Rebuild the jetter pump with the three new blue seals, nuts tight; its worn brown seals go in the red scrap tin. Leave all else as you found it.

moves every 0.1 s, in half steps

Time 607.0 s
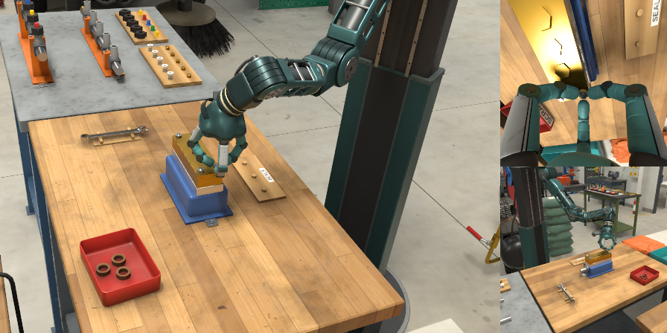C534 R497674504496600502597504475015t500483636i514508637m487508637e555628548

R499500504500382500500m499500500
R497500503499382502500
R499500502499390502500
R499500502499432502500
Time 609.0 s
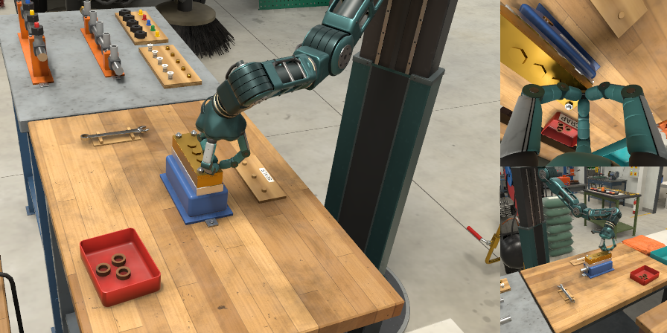C534 R497674505497600504554505416008t500488636i511506637m490506637e550619541

R501502498500582500500t500512491i483490485m517490485
R500502497500572497500
R500502500501550498500t500513490i482489484m518490483
Ri481489483
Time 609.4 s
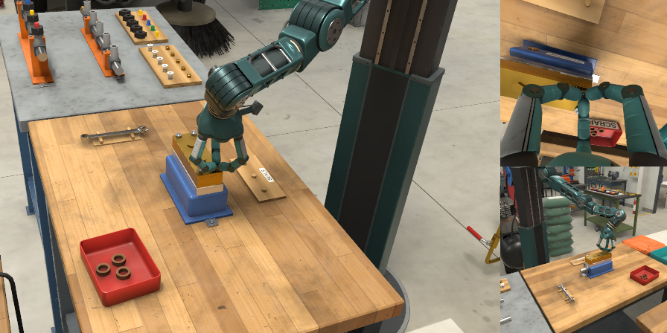C534 R497674505499600505513505401008t500488636i511506637m490506637e541603534

R501502498500504500500t500514490m519489482
Rt500514489i480488482m520489481
Rt500513490i481489484m518490483
Rt500506496i491495493m509495493
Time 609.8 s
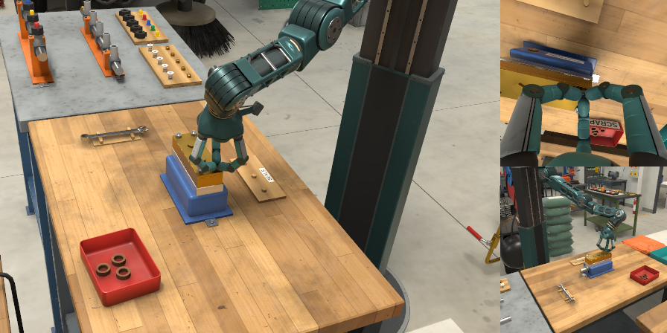C534 R497674505499600505513505401008t500488636i511506637m490506637e541602534

R501502498500498497500t500499500i499500500m500500501
R501502498498476499500i501501500m499501500
R501502498500448500500t500498500i502501500m498501500
R503502500500420500500t500497500i503501500m497502500
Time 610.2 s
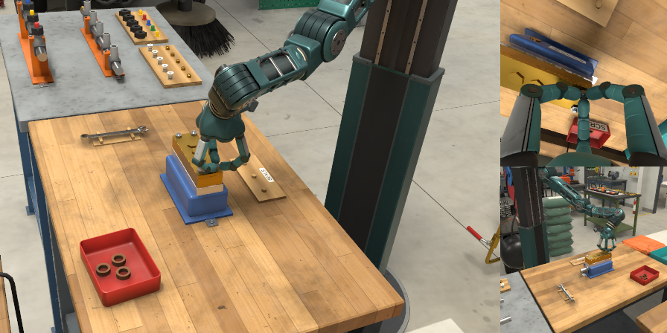C534 R497674504499600505538505407011t500485636i512507637m488507637e544609536

R500502500500396500500
R502502501500384500500t500498500
R502500501500380500500
R500500503499380502500t500501500i501501500
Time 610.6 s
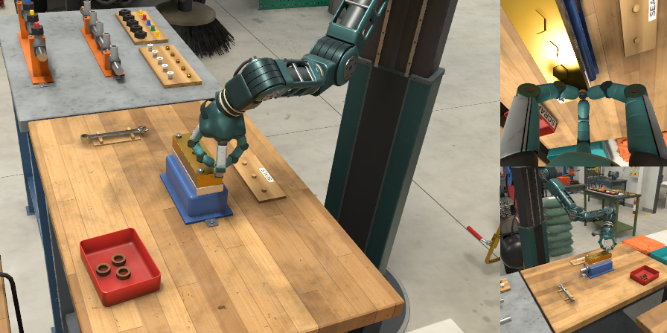C534 R497674504497600502595504469015t500483636i513508637m487508637e555627547

R499500504499382502500m499501500
R499500504499382502500
R499500502499384502500
R497498500499418502500m500500499
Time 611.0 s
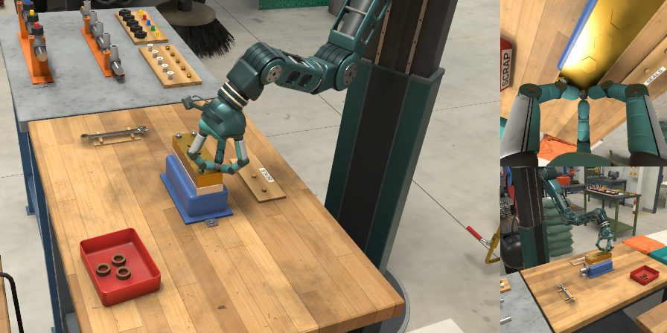C534 R497674504496600498586505551016t500484636i514508637m486508637e559636559

R497498500499466502500
R500502500500492500500t500499501
hold
Rt500501500i499499499m501500500
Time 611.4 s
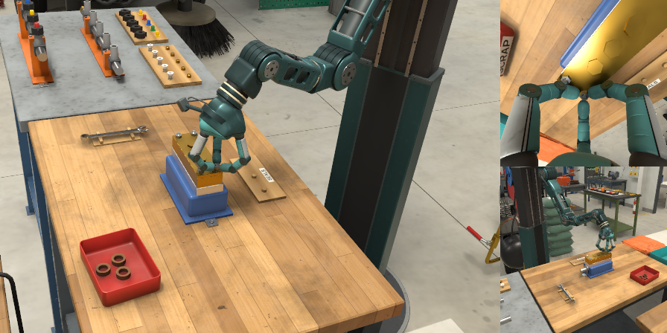C534 R497674504495600497581505558016t500484637i514508637m486508636e558636561

R500500503500502500500t500505500i495497500m504498500
R500500503500504500500
R502500501500522500500t500504500i496497500m504498500
R501502498501550498500t500501499i498499498m502499499
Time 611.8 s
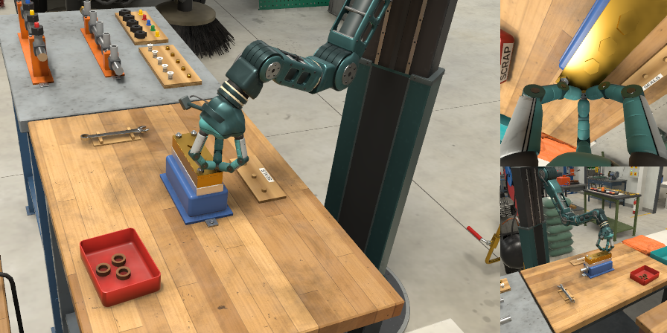C534 R497674505495600498588505547009t500487637i511506638m489506637e559636561

R501502498501580498500t500510492i486492487m514492488
R503502500500604500500t500518484i476486475m523487476
R501502498500616500500t500522480i472484468m527484468
R501502498501618498500
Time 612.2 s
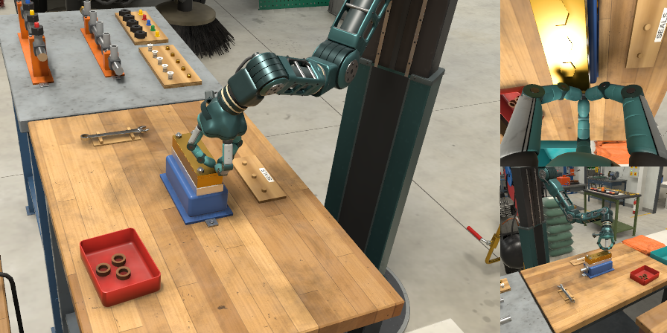C534 R497674505496600501596504472008t500488636i511506636m489506636e557631552

R501502498503618500500
R501502498502618501500
R501500498500606500500
R501500498501586498500
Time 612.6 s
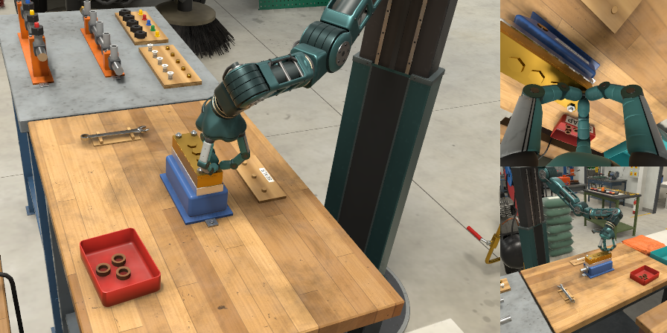C534 R497674505498600504544505410008t500488636i511506636m490506636e548616539

R500502497501576498500
R501500498500558500500
R500500500500528500500
Rt500521481i473484470m526485470
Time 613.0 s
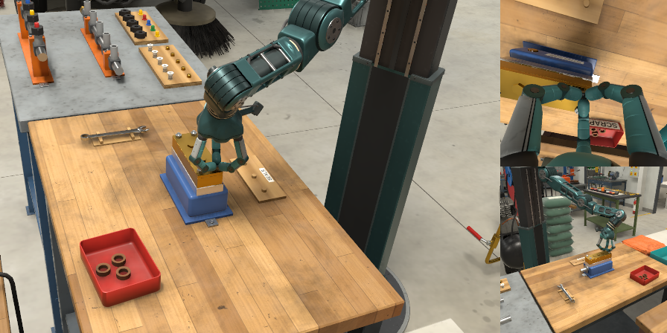C534 R497674505500600505513505401007t500488636i510506637m490506636e541602534

hold
Rt500522480i472484468m527484468
Rt500512491i483490486m516491486
Rt500499500i499500500m501500500
R501502498500498500500i501500500m499500500
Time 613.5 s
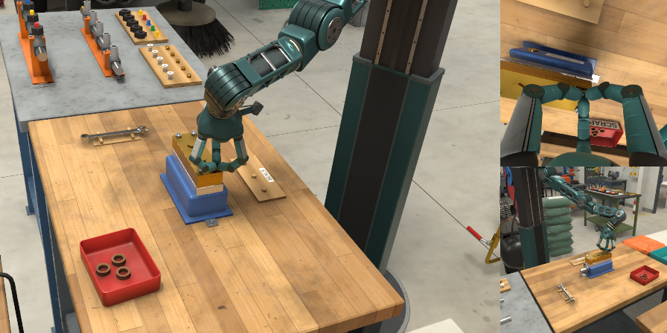C534 R497674505499600505513505401008t500487636i510506637m490506637e541602534

Rt500498500i502501500m498501500
R500502500500482500500t500498500i502501500m498501500
R500502500500456500500t500497500i503502500m497502500
R503502500500428500500t500497500
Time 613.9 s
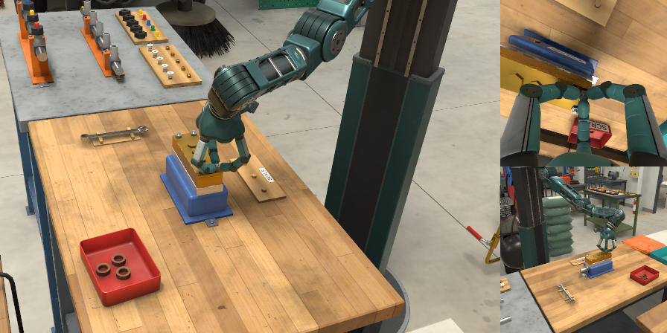C534 R497674504498600504536505407014t500484636i513508637m487508636e544609536

R503500500500402500500t500497500
R502500501500388500500
R500498503500382500500t500499500
R500500503500382500500t500501500
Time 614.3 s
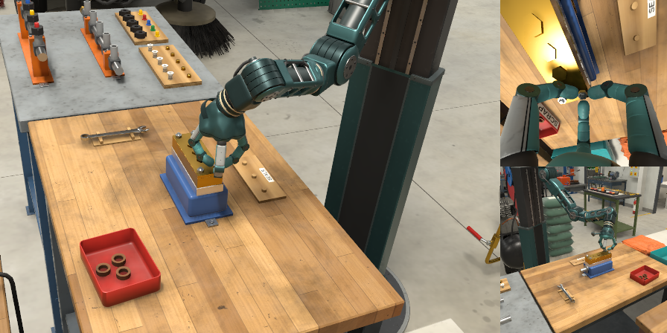C534 R497674504496600502594504465017t500482636i514508637m486508637e554627547

R500500503500382500500
R500500503499382502500
R497500503499382502500t500501500
R497498500499408502500
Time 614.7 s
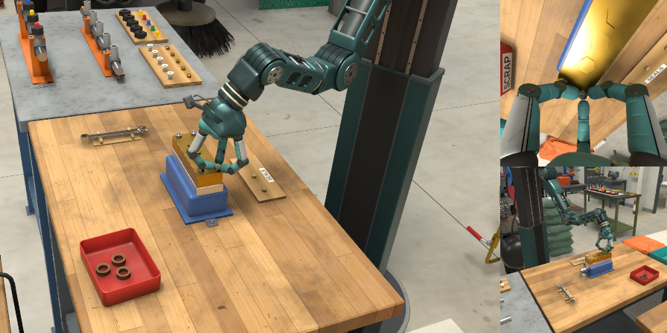C534 R497674505496600498587505549016t500484636i514508637m486508637e559636559

R498500499499456502500
hold
hold
hold
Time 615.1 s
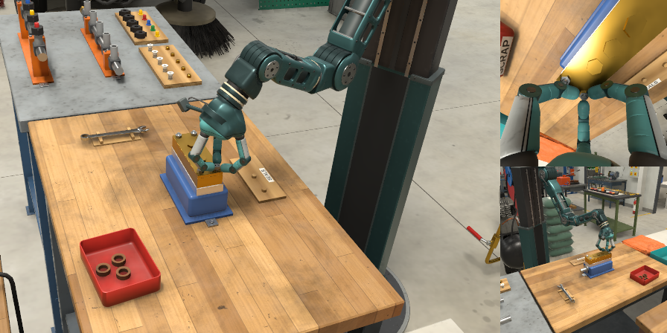C534 R497674504495600497581505558016t500484636i514508637m486508637e559637561

Rt500505500i495497500m504497500
R499498502501506498500
R499500502501530498500t500504500i495497500m504497500
R500502500500556500500t500499500i500500499m505497500
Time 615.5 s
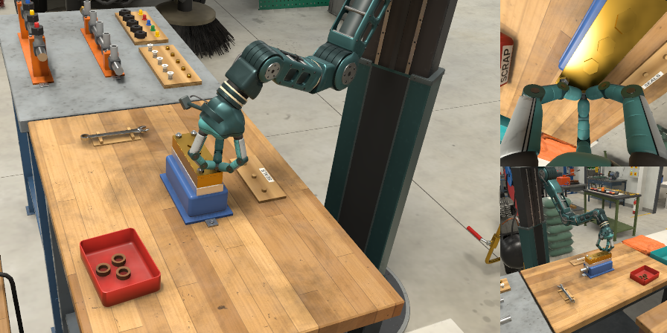C534 R497674505496600498589505544009t500487637i511506638m489506637e558636560

R501502498500584500500t500503498i495497495m505497496
R501502498501608498500
R500502500501618498500i495497497
R498502499502618501500
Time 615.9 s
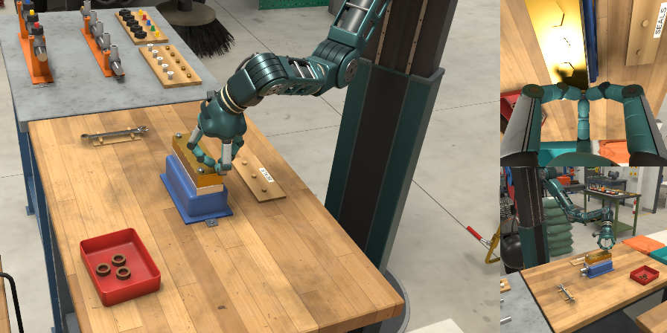C534 R497674505496600501594504467008t500487636i511506636m490506636e556630551

R498502499502618501500t500504497i495497497m505497496
R498502499502616501500t500505497i494496496
R500502500501602498500i493496496m506496495
R498502499501584498500
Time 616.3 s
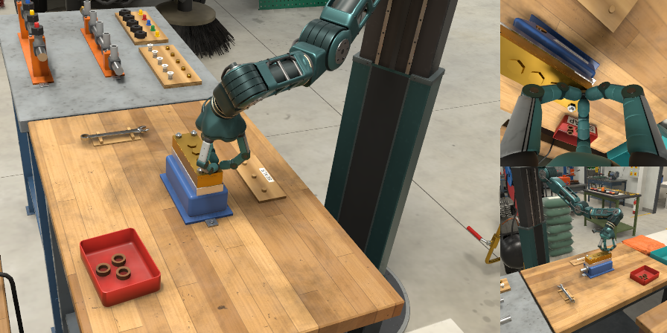C534 R497674505498600505541505409008t500487636i511506636m490506636e547615539

R498502499500574500500t500506496i492495495m508495494
R500502500500548500500
Rt500507496i491494494m509495493
Ri490494493m510494492
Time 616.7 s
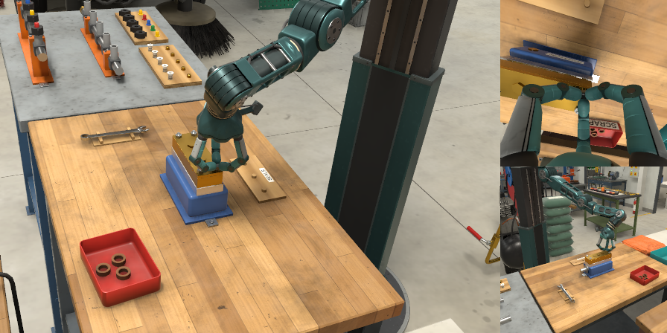C534 R497674505500600505514505401008t500488636i511506636m490506636e541603534

Rt500508495i490493493
Rt500506496i491495494m509495493
Rt500502499i497498498m503498498
R500502500500494500500t500499500i501500500m499500500
R500502500500472500500m499501500
R500502500499446502500t500497500i502501500m498501500
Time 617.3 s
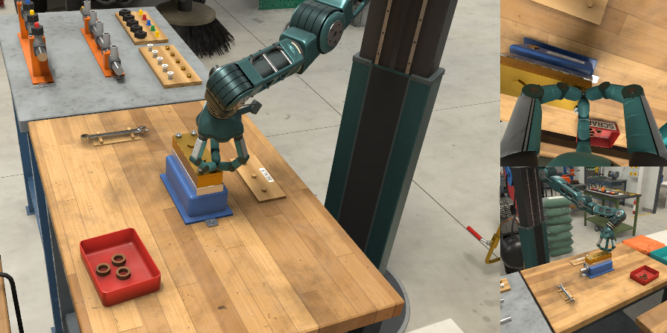C534 R497674505499600505523505403009t500487636i511506636m489506636e542606535

R501502498497418500500t500497500i503501500m497502500
R503502500500394500500
R502500501500382500500t500498500
R500500503500380500500t500499500
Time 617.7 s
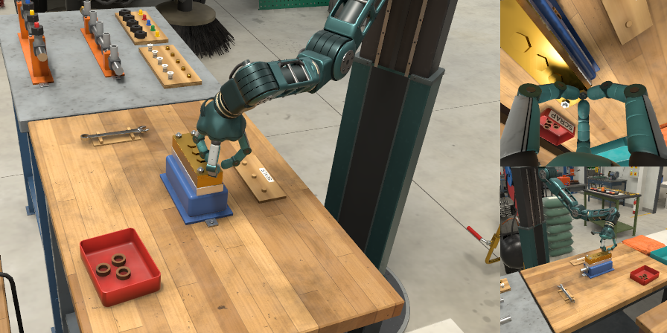C534 R497674504497600503582504443015t500484636i513508636m486508636e553624545

R499500504499382502500
R500500503499382502500t500501500
R500500503499382502500
R499500502499388502500t500500501
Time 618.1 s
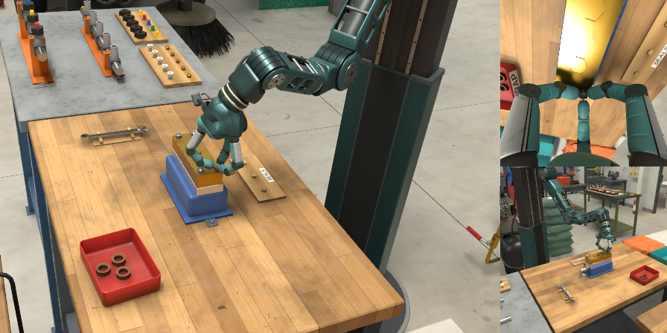C534 R497674505496600499596504528015t500484636i514508636m486508636e559635558

R497500500499428502500
R497500500499472502500
hold
hold
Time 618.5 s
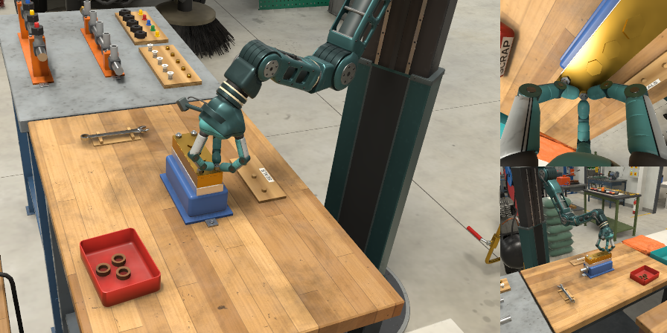C534 R497674505495600497581506558015t500483637i514508636m486508636e558637561

R501500498501502498500t500502500i498499500m502499500
R502500501501508498500t500505500i496498500m504498500
R500502500500530500500t500505500i496498500
R500502500500556500500t500505500i496497500m504498500
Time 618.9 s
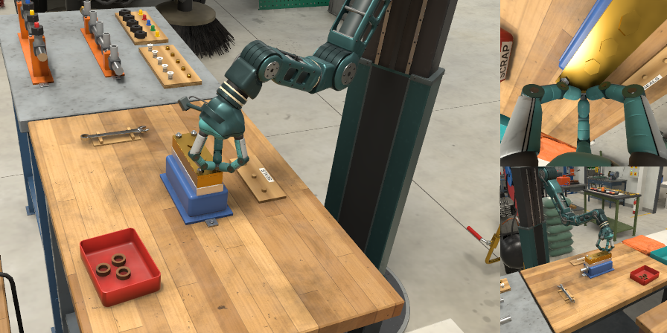C534 R497674505496600497587505549009t500487637i511507637m489507636e559636560

R503502500501584498500t500504497i494497496m506497496
R501504498501606498500t500507494i490494492m510494492
R501504498502618501500t500505495i493496493m507496493
R501502498502620501500i492496494m507496494
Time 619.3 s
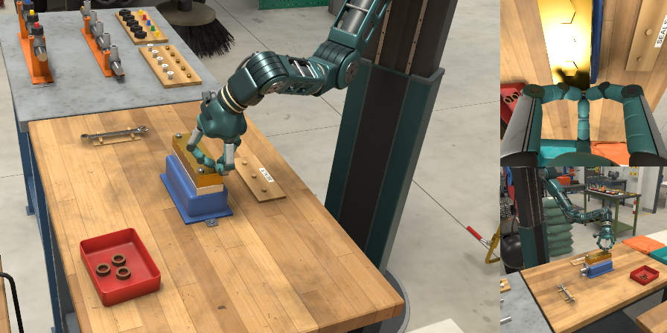C534 R497674505496600501597504478008t500488636i511506637m489506636e557631551

R500502497503620500500t500506496i492495493m508495494
R500500497501616498500i491495493
R501500498500600500500i490494493m509495494
R500500497500586500500t500507495i490494492m510494493
